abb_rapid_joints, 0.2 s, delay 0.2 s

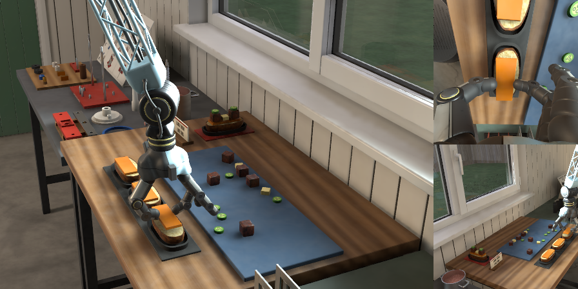R joints 9 43 -8 115 17 21 -27, 627 -157 60, 2 0 -100, 100 -7 2, 30, tips 0 -29 158, 30 95 176, 0 24 160, -30 107 171. Torso joints 575. Base. Camera 126 -1288 800, 44 79 -42, 87 -49 0
MoveAbsJ [8.7,43.5,-8.4,115.4,17.3,20.9,-26.7], vmax, fine, tool0;
g_MoveTo 29.7;
Set_thumb [0.0,-28.7,157.8];
Set_index [30.3,94.9,176.2];
Set_middle [0.0,24.3,160.1];
Set_ring [-30.3,106.7,171.2];
Set_torso [574.8];
Set_base [0.0,0.0,0.0];

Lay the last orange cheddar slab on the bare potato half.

MoveAbsJ [9.1,45.0,-7.9,115.0,17.7,19.7,-26.6], vmax, fine, tool0;
g_MoveTo 29.6;
Set_thumb [0.0,-29.7,157.8];
Set_index [30.3,94.5,176.3];
Set_ring [-30.3,108.0,170.8];
Set_base [-0.1,0.0,0.0];
